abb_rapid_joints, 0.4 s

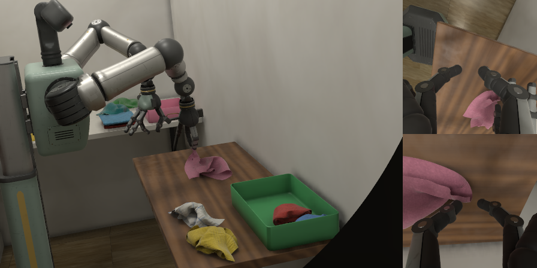R joints 109 -7 -114 80 -62 20 87, 526 116 66, 5 8 -100, -4 100 7, 22, tips 0 -21 145, 23 102 129, 0 19 147, -23 101 130. L joints 129 50 -124 133 -71 16 -2, 401 239 117, -1 0 -100, 99 17 -1, 25, tips 0 22 145, 23 -102 129, 0 -20 146, -23 -100 131. Torso joints 649. Base. Camera -3 -1859 686, 27 92 -27, 95 -30 -9
T_ROB_R: MoveAbsJ [108.5,-7.1,-114.0,79.8,-62.2,19.5,87.1], vmax, fine, tool0;
T_ROB_R: g_MoveTo 22.2;
T_ROB_R: Set_thumb [0.0,-20.8,144.7];
T_ROB_R: Set_index [23.0,102.4,129.1];
T_ROB_R: Set_middle [0.0,19.1,146.6];
T_ROB_R: Set_ring [-23.0,101.3,130.4];
T_ROB_L: MoveAbsJ [129.0,49.5,-124.2,132.9,-71.3,15.9,-1.7], vmax, fine, tool0;
T_ROB_L: g_MoveTo 24.5;
T_ROB_L: Set_thumb [0.0,22.2,145.1];
T_ROB_L: Set_index [23.0,-102.3,129.0];
T_ROB_L: Set_middle [0.0,-20.0,146.4];
T_ROB_L: Set_ring [-23.0,-100.2,131.4];
Set_torso [648.9];
Set_base [0.0,0.0,0.0];

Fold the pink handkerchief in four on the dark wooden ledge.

T_ROB_R: MoveAbsJ [111.2,-6.6,-114.6,80.7,-62.7,22.5,79.6], vmax, fine, tool0;
T_ROB_R: g_MoveTo 23.7;
T_ROB_R: Set_thumb [0.0,-20.9,144.7];
T_ROB_R: Set_index [23.0,102.6,129.6];
T_ROB_R: Set_middle [0.0,19.2,146.5];
T_ROB_R: Set_ring [-23.0,103.3,129.2];
T_ROB_L: g_MoveTo 24.4;
T_ROB_L: Set_thumb [0.0,22.1,145.2];
T_ROB_L: Set_index [23.0,-102.4,128.9];
T_ROB_L: Set_middle [0.0,-20.7,146.5];
T_ROB_L: Set_ring [-23.0,-103.6,128.0];
Set_base [0.1,0.1,0.0];
